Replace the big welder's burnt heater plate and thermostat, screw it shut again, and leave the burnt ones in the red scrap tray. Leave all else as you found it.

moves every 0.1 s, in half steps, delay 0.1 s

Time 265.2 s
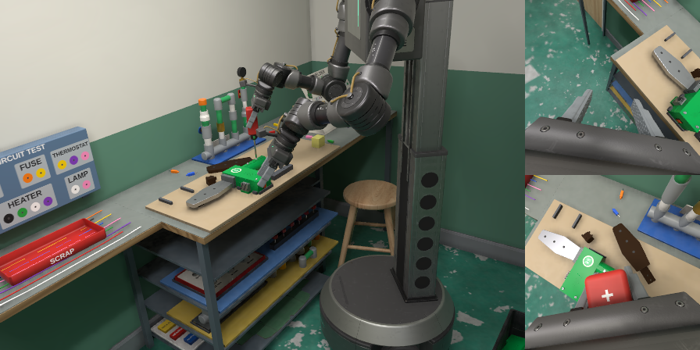C523 R474638699452588498496500600042e562616728 L485647587442582498498500600070e554577526

R525474569500524507500e532508511
R534486603501536509500e543510553
R541488620501540509500e548508562
R543490628502544511500e549506575
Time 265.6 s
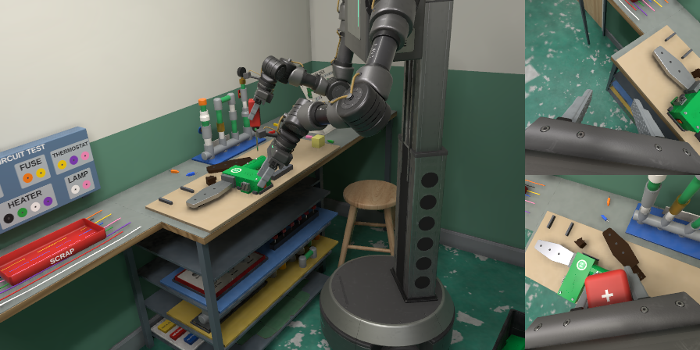C523 R477632709450586504508500600042e568617725 L485647586442582499498500600070e554577526

R542488626504544511500e549502578
R543486623503542510500e544498578
R543486623505542509500e544492578
R545488627505544509500e543488579
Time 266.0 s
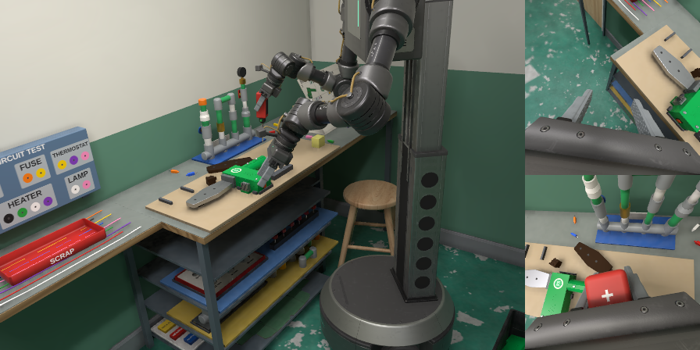C523 R484631730448583518532500595042e577617739 L486647587442582498498500600070e554577526

R545488627506544510500e540484579
R545488627505542509500
R546486624507542508500
R548486623509542507500
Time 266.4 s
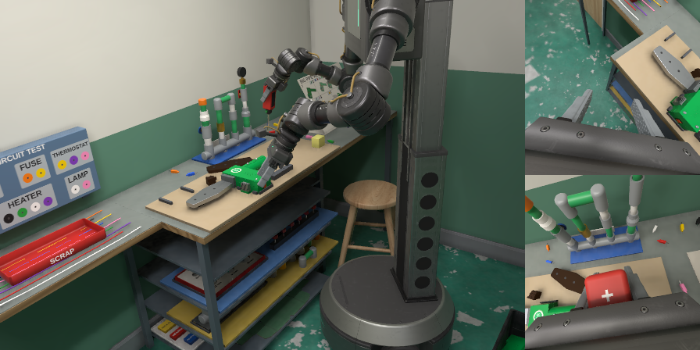C523 R493629754450579535557500582042e585615754 L485647587442582498498500600070e554577526

R547486626509544507500
R545488627509544507500
R542488626509544507500
R540488625509544504500e513472553
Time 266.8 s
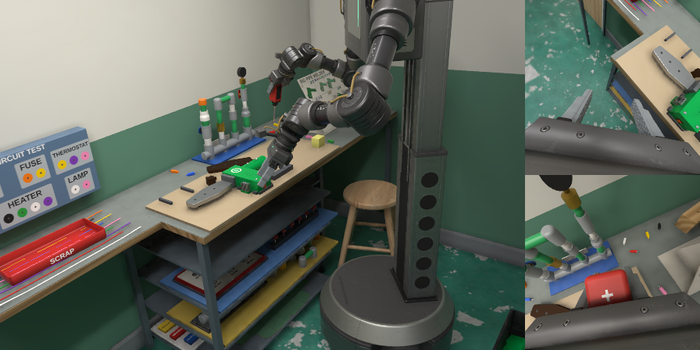C523 R502626781460575553580500560042e592610767 L485647587442581499498500600070e554577526

R535488626507546503500e503480536
R531488623500548500500
R528488625493550497500
R521492622489552497500
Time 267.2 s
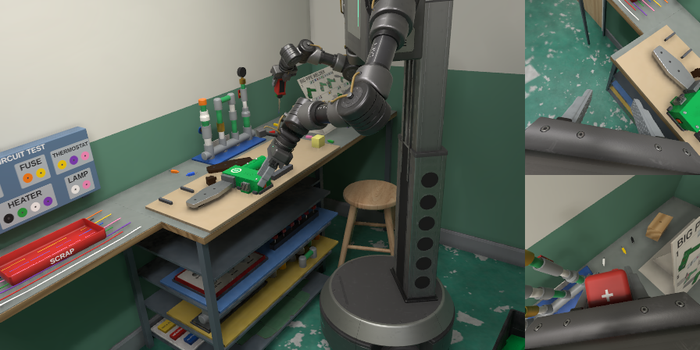C523 R509624805476572565594500534042e593605775 L486647587442582498498500600070e554577526

R517494623487552498500
R515492624488552500500
R519494621488552500500
R525498620488548500500
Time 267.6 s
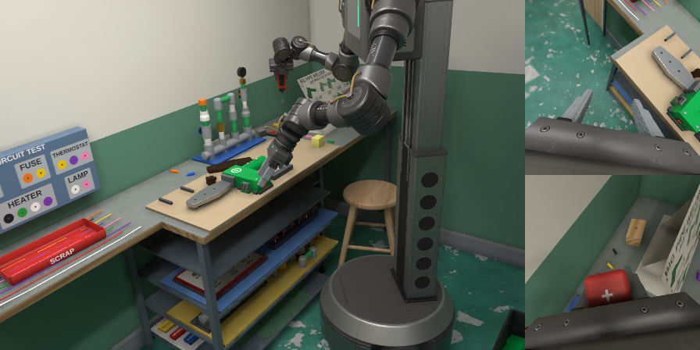C523 R513623828499577564600500501042e583604776 L485647587442582498498500600070e554577526

R533504618487542501500
R544510613489530502500
R554514610492522502500
R561518606492516502500
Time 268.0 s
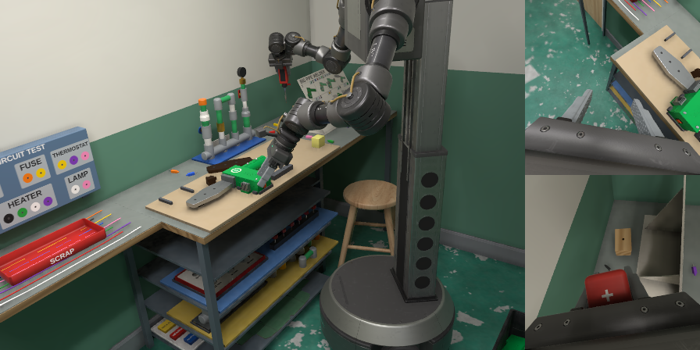C523 R517624848514581556597500475042e575597786 L485647587442582498498500600070e554577526

R566522603493514504500
R567522600493512504500e510452548
R567524597492512502500e509446550
R558520586492512502500
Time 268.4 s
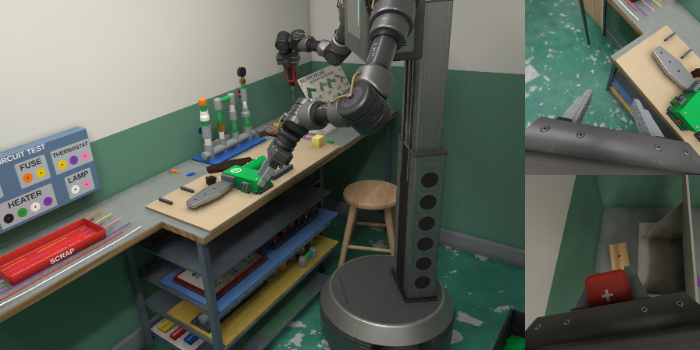C523 R531628871519584550593501463042e578589795 L485647587442581498498500600070e554577526

R549518571494510501500
R529508541
hold
hold
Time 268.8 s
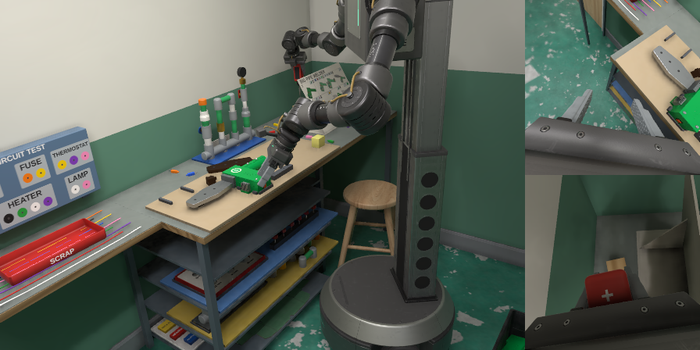C523 R540632885522587545590500457042e577580802 L485647587442582498498500600070e554577526

hold
R499498498500500500500
R501500502
R506510515498500501500
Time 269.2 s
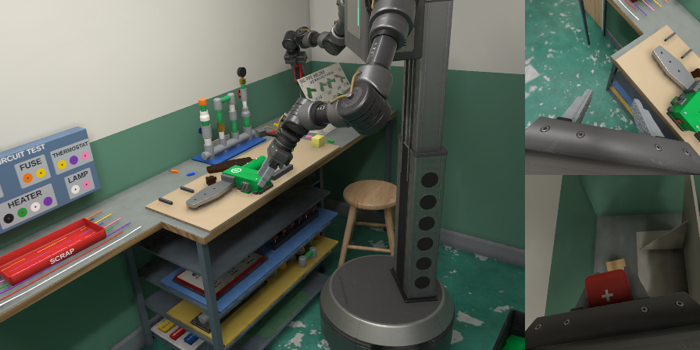C523 R540632885522586545590500457042e577580802 L485647587442582498498500600070e554577526

R513520525497500502500
R512534523
R507544512
R501560502
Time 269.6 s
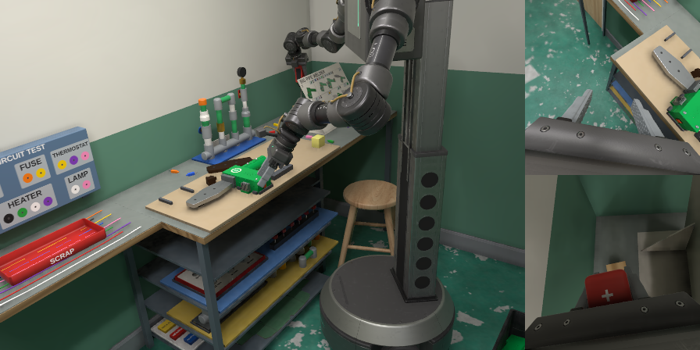C523 R542635888521587544590500457042e576577804 L485647587442581498498500600070e554577526

R499570498
R498570497
R499562498
R499538498
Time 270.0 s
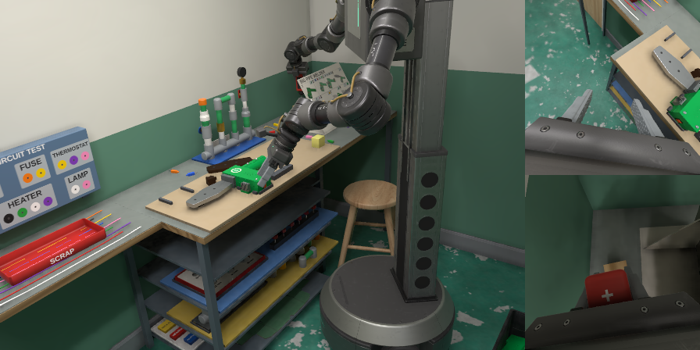C523 R542648889521587544590500457042e571577804 L486647587442581498498500600070e554577526

hold
hold
R499498498501500502500
hold
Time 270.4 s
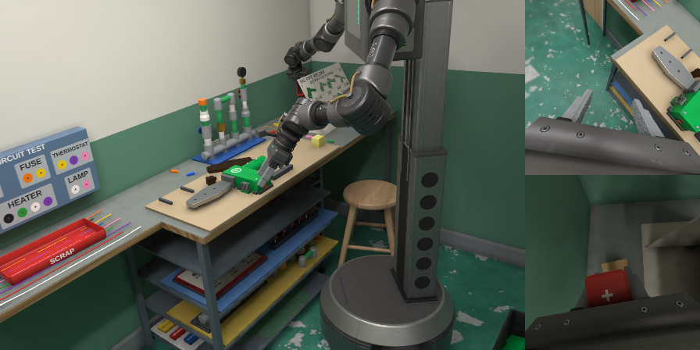C523 R542653889521587544590500457042e567576803 L485647587442582498498500600070e554577526

hold
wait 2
R500500500500500500528
hold
hold
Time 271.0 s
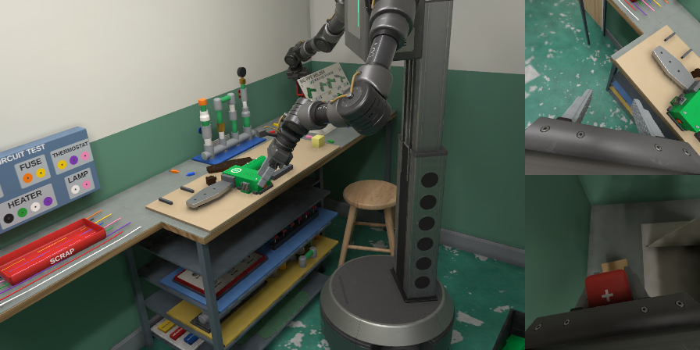C523 R542653889521587544590500457042e567576803 L486647587442581498498500600070e554577526

hold
R500500500
hold
R498494497 L499502505502502499478
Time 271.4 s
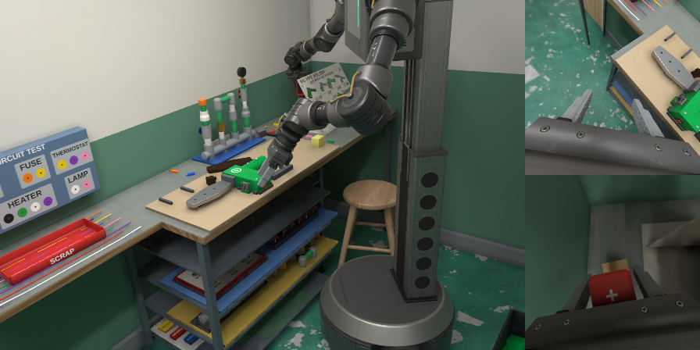C523 R542653889521587544590500457070e567576803 L486647587442582498498500600070e554577526

R489472478e538516498 L486514532501506497500e476512522
R479444457 L471526561500512496500e457526544
R473418439 L459538592500518496500e442538567
R469408432 L452542603500522496500e442540579
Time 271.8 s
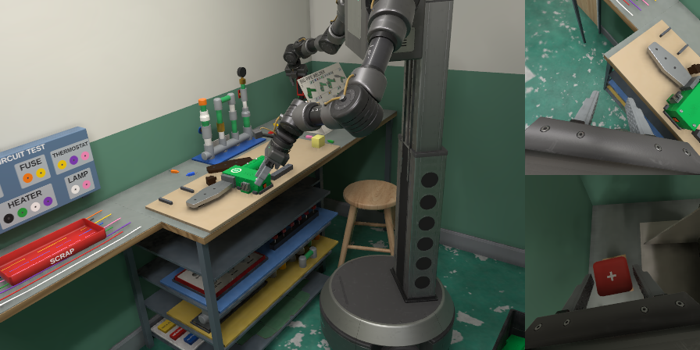C523 R539647884521587544590500457070e573579803 L482650594444583502503500600048e550579530

R467404424500498500500 L452548610500524496500e440538587
R463408418500494500500 L449546610500524496500e440534591
R462414413499492498500 L451546609499522494500e441528593
R462418409501490497500 L451544609499522494500e443524599
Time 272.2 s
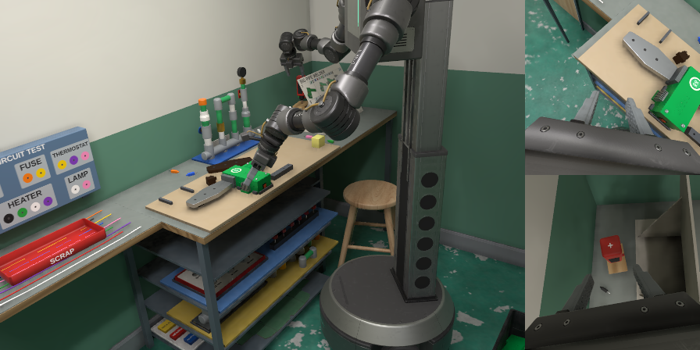C523 R533629870519587545591501460070e577588796 L473659614447584510518500598048e539586545

R462430404503488498500 L452546608499522494500e446516602
R463446394503484498500 L454546606500522496500e450512604
R466464388507476496500 L458538595500520496500e458506597
R469480381511468496500 L469530577499516498500e467502582
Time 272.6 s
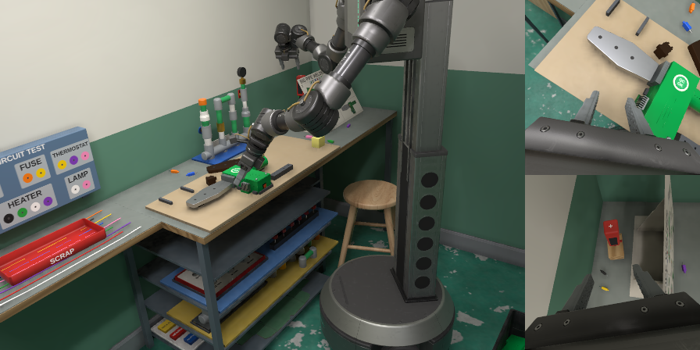C523 R526617852516586549595501468070e570598783 L464668634452586516532500595048e529590564

R471494377514464496500 L480516545499510498500
R475502375512464497500
R475506375512464497500 L500500500
R471508373513464499500e535536430
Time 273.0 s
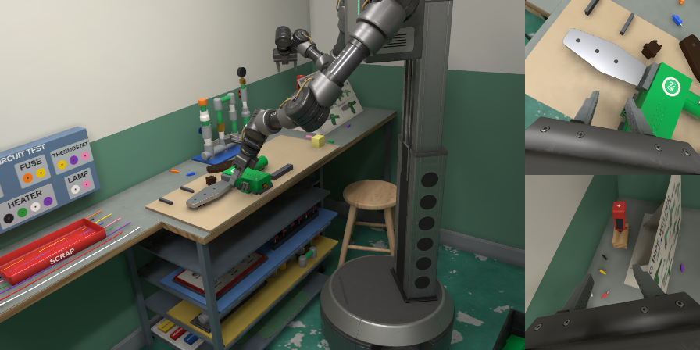C523 R521616830505581558599501490070e571608768 L460671642454587518537500593048e524590576

R468514375513464499500e540528441
R464518377514462501528e540522453
R461524379510456501500e541516464
R457528377505450501500e540514469
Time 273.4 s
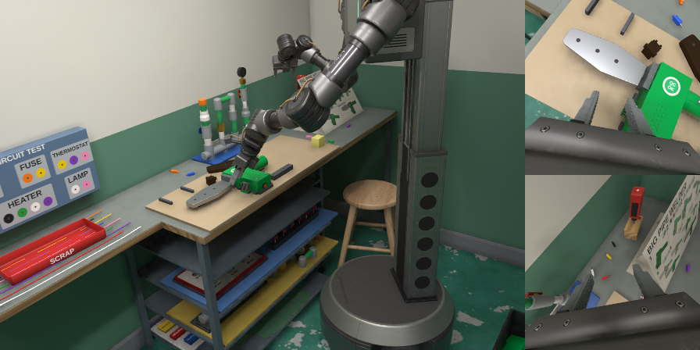C523 R515618807491575566599500514077e578613757 L460671642454587518537500593048e524590576

R452534377500442500500e536510471
R449540379496434498500
R444546378493430497500
R442550379492428495500
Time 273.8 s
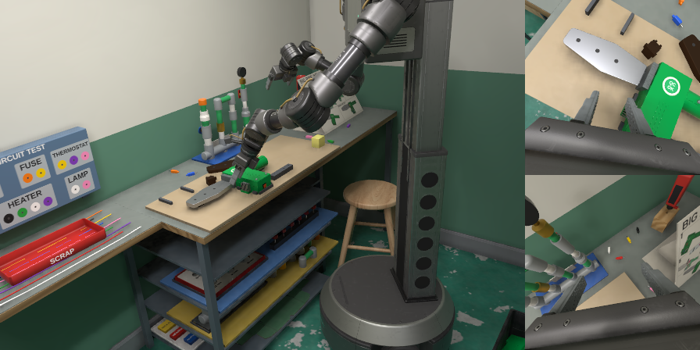C523 R506624784467575558587500549098e585615752 L460671642454587518537500593048e524590576

R441550381492430495500
R443552385492432495500e488472577
R453546402495442496500e472458605
R465536425495454496500e456444622
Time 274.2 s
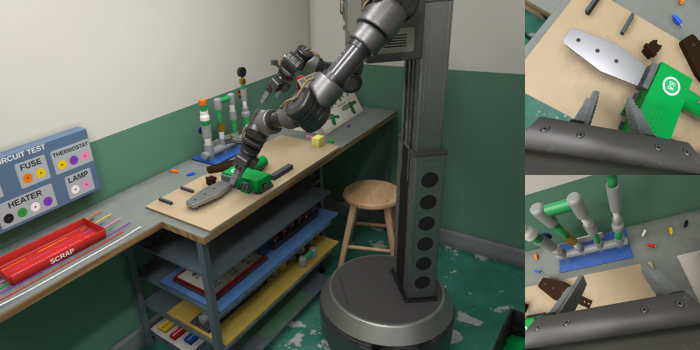C523 R495633763448577537558500581098e586613758 L460671642454587518537500593048e524590576

R470528438495462496500e436420636
R474528441495466496500e420392648
R477534437497462495500e418384632
R474542429498456492500e432416582
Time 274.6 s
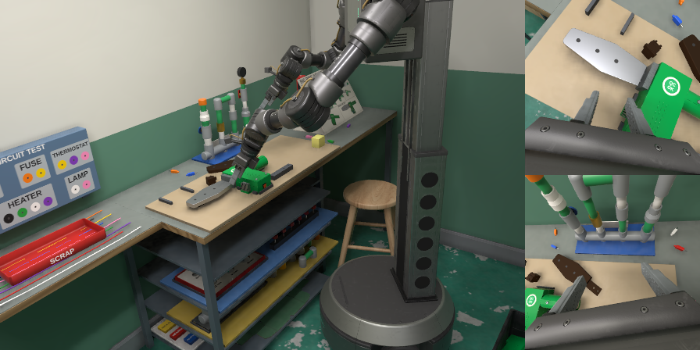C523 R490638750443579523537500593098e575599782 L460671642454587518537500593048e524590576

R467542422499450494500e449454532
R465538418499448494500e458486499
R470532427498454497500e464502486
R481520453499470498500e477504488
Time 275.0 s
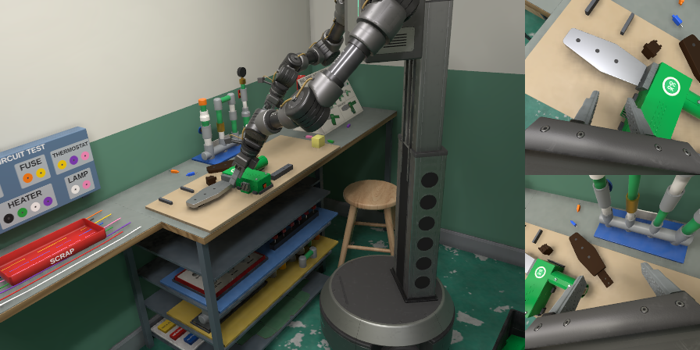C523 R485645738442581507511499599098e564589791 L460671642454587518537500593048e524590576

hold
R496500498
hold
hold
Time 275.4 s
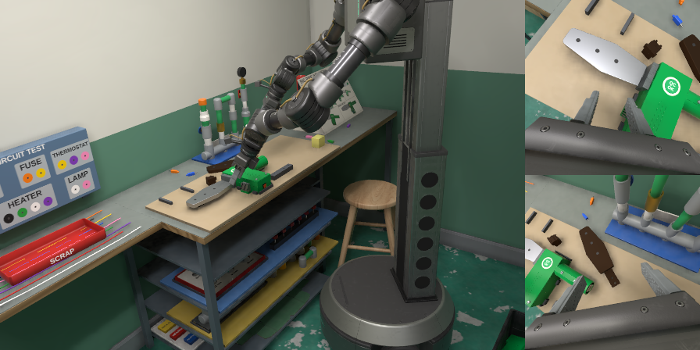C523 R482647732442582499498500600098e561590790 L460671642454587518537500593048e524590576

B500500503
B500500509
B500500519
B500500530
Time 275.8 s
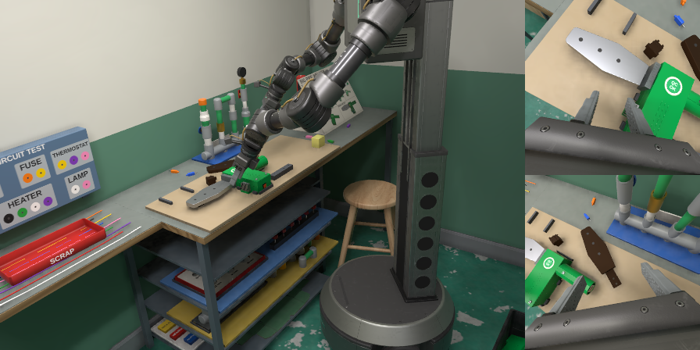C523 R481647730442582498496500600098e560590790 L461671640454587518536500593048e525590575

R501498497 L501500497 B500500539
B500500548
L500500496 B500500556
R498500496 L501500497 B500500564
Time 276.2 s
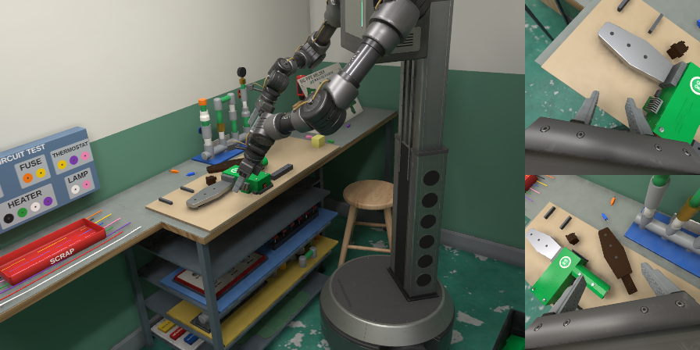C523 R474647715443582491485500599098e547590784 L464671623452587512525500597048e534590567

L501500497 B500500571
B500500575
B500500581
B500500583
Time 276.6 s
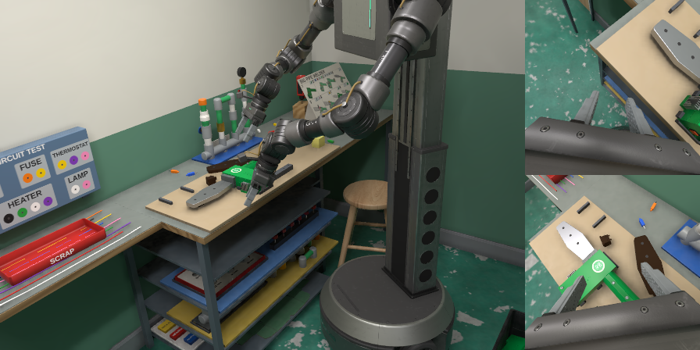C523 R466647687446582480465500594098e524590770 L475671595450587502505500600048e554590555

B500500585
B500500587
B500500587
B500500585
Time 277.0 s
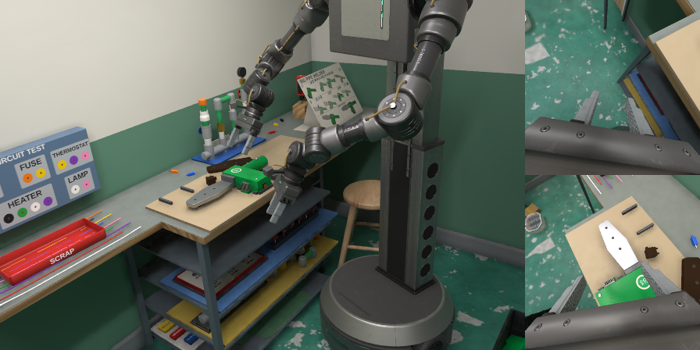C523 R464647652452582468444500583098e501590748 L495671566451587490480500598048e581590546

B500500582
B500500580
B500500576
B500500569
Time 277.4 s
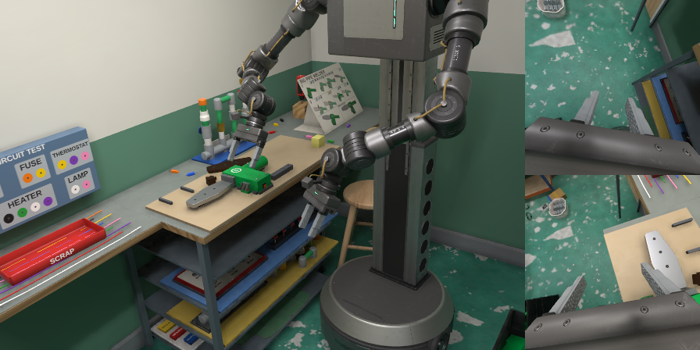C523 R470647620461582457426500567098e483590720 L520671542455587479458500591048e610590543

B500500562
B500500554
B500500546
R499500502 B500500537
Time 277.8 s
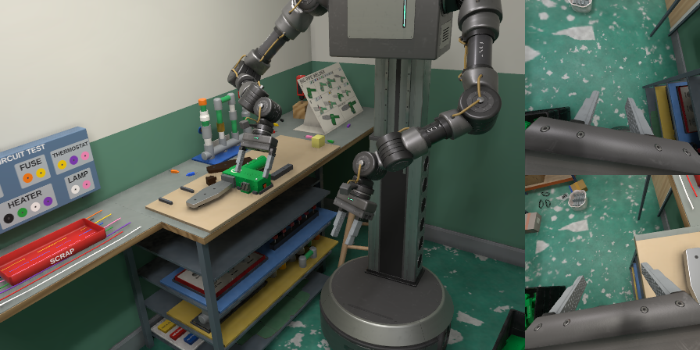C523 R479647597469582451416500554098e475590697 L542671530459587472443500582048e631590546

B500500528
R498500504 L497500501 B500500518
hold
R498500503 L496500502 B505500498
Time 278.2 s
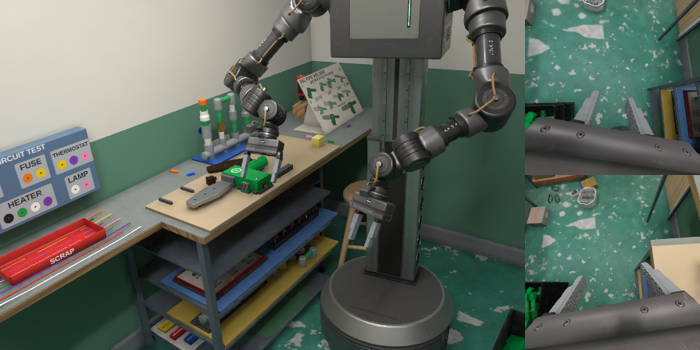C523 R484647588472582449412500547098e472590686 L552671525461587469437500578048e641590548

B516500489
L497500501 B529500480
R497504494501500498500 B541499472
R495506493 B551498465
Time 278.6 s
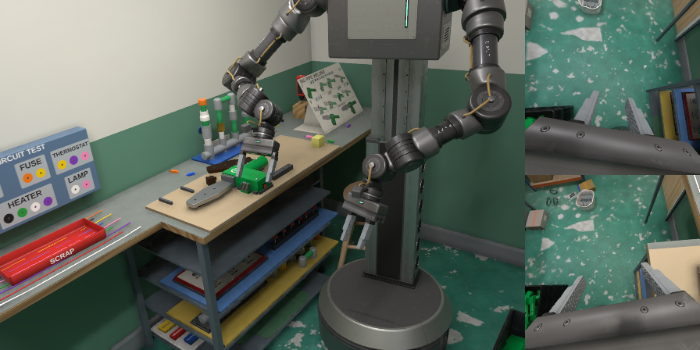C523 R480647588471581449413500549098e470590684 L546670523460586469439500580048e635590543

L496504495 B559498459
R496502500 L496502500 B564498457
B568497455
B569497453
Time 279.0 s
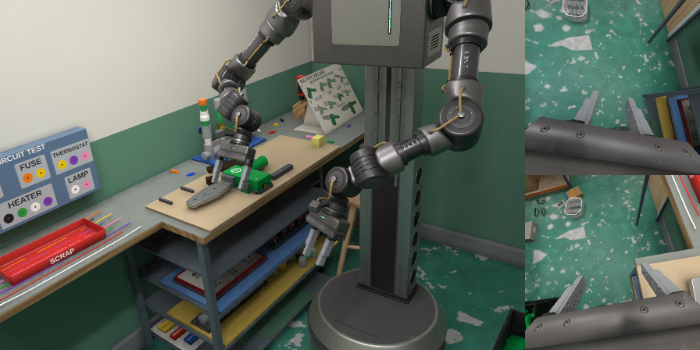C523 R457647581465582454420500560098e461590679 L514671508457587475450500587048e610590521

B568497454
B564497458
B557498462
B548498469
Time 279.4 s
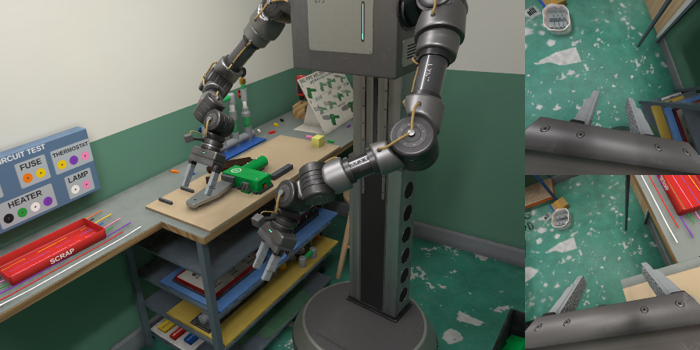C523 R433648577460582459429500570098e450590675 L480671498454587481461500592048e577590498

B537499475
L505494503 B526499482
R504496501 L506496501 B513500492
B504500495
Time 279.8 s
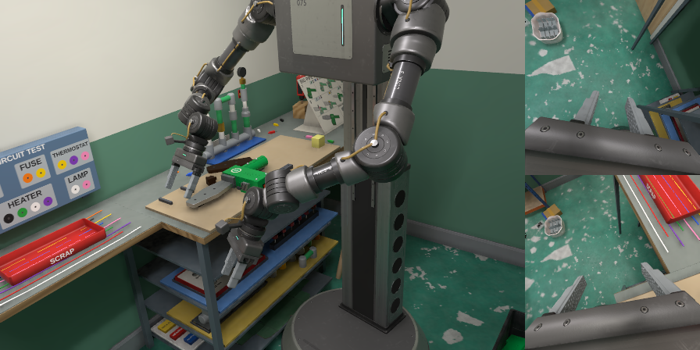C523 R421648577457582462433500574098e444590673 L463671495453587484468500595048e556590487

B500500492
B499500483
B500500474
R498502502 L496502501 B500500466
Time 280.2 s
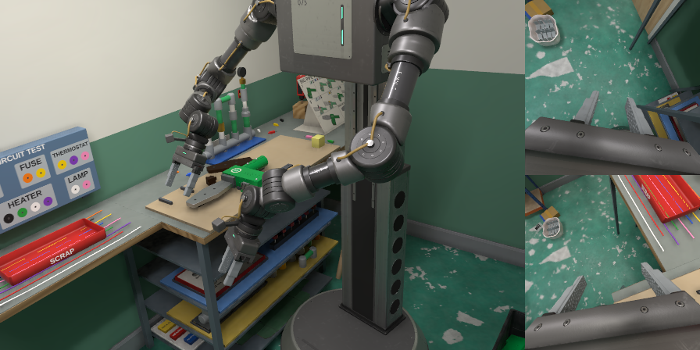C523 R421647581456582463435500576098e444590674 L461671497452587485470500596048e553590486

B500500459
R500500502 L498500502 B500500452
R502498504 B500500446
B500500439
